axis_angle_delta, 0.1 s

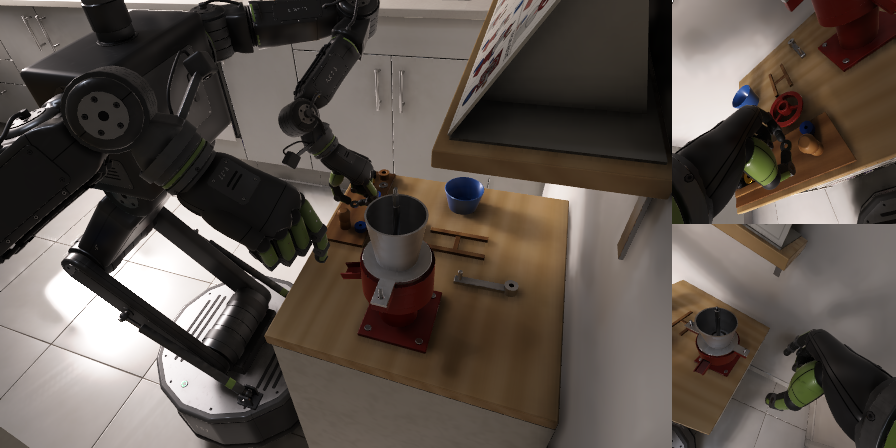R 465 -286 323, 0 18 -98, 100 0 0, 46, tips 15 5 124, 15 89 126, 6 44 74, -10 40 66, -22 39 60. L 387 104 42, 0 1 -100, -100 -7 0, 7, tips 18 -31 107, 18 -61 108, 6 -45 64, -10 -41 58, -22 -41 53. Base. Camera 687 -588 686, -34 66 -68, 92 37 -10

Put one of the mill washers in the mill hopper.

right position: 0.0 0.0 0.0; thumb: 0.0 0.1 0.0; index: 0.0 0.0 0.0; middle: 0.0 0.0 0.0; ring: 0.0 0.0 -0.1; little: 0.0 0.0 0.0
left position: 3.8 -1.9 3.5; rotation: 0.01 0.02 -1.00 3.0; gripper: 0.0; thumb: 0.0 -0.4 -0.2; index: 0.0 0.5 -0.2; middle: 0.0 0.0 0.0; ring: 0.0 -0.2 -0.1; little: 0.1 0.0 0.0
base: 0.0 0.0 0.0
